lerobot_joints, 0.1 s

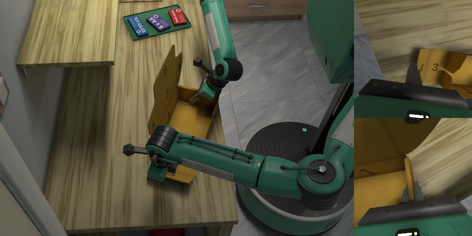R joints 90 8 -118 105 -126 82 -51, 545 0 26, 50 -20 -84, -38 -93 -1, 9. L joints 80 49 -89 79 90 -76 7, 685 346 79, 6 -13 -99, -37 -92 10, 0. Torso joints 602. Base. Camera 686 908 1048, -6 -63 -78, -100 8 0
{"right_j1.pos": 89.5, "right_j2.pos": 8.0, "right_j3.pos": -117.6, "right_j4.pos": 104.5, "right_j5.pos": -126.2, "right_j6.pos": 82.3, "right_j7.pos": -50.6, "right_grip.pos": 8, "left_j1.pos": 80.4, "left_j2.pos": 48.9, "left_j3.pos": -89.1, "left_j4.pos": 78.6, "left_j5.pos": 89.9, "left_j6.pos": -76.0, "left_j7.pos": 7.5, "left_grip.pos": 0, "t1.pos": 602.3, "forward.pos": 0.0, "left.pos": 0.0, "turn_left.pos": 0.0}

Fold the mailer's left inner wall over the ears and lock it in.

{"right_j1.pos": 88.4, "right_j2.pos": 7.7, "right_j3.pos": -118.7, "right_j4.pos": 103.6, "right_j5.pos": -127.4, "right_j6.pos": 81.5, "right_j7.pos": -50.2, "right_grip.pos": 6, "left_j1.pos": 77.7, "left_j2.pos": 49.0, "left_j3.pos": -88.1, "left_j4.pos": 76.1, "left_j5.pos": 90.1, "left_j6.pos": -72.3, "left_j7.pos": 4.5, "left_grip.pos": 0, "t1.pos": 601.0, "forward.pos": 0.0, "left.pos": 0.1, "turn_left.pos": 0.0}
